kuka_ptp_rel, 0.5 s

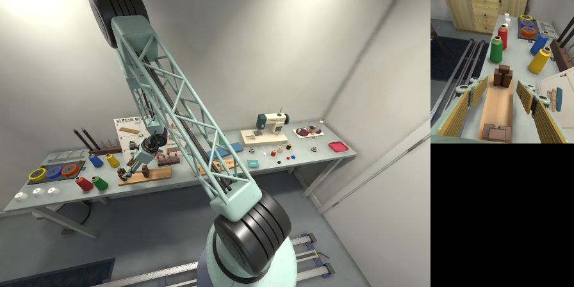R joints 12 53 126 118 45 1, 776 52 101, 48 54 -70, 75 -66 0, 78. Torso joints 218. Base. Camera 30 145 850, 44 -56 -70, -79 -61 0

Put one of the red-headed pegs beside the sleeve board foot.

PTP_REL {A1 -5.08, A2 -8.57, A3 -2.70, A4 -3.85, A5 -26.56, A6 -4.53}
GRIP(27.3)
